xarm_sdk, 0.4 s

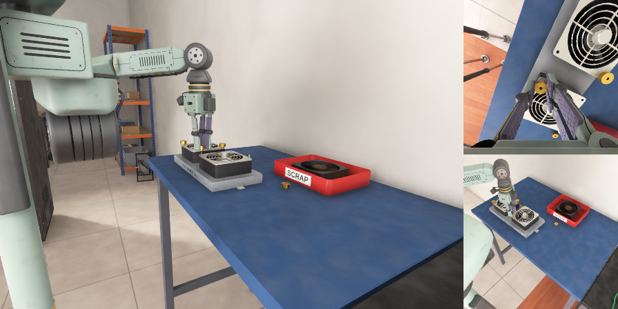R 552 65 103, 0 0 -100, 98 20 0, 20. Base. Camera 95 -542 255, 68 70 -24, 72 -69 1
arm.set_servo_cartesian([552.0, 65.0, 102.6, -180.0, 0.3, 101.3])
arm.set_gripper_position(143)
base.move(0.0, 0.0, 0.0)

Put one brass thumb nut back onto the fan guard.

arm.set_servo_cartesian([553.6, 66.9, 97.3, -180.0, 0.3, 101.3])
arm.set_gripper_position(76)
base.move(0.0, 0.2, 0.0)
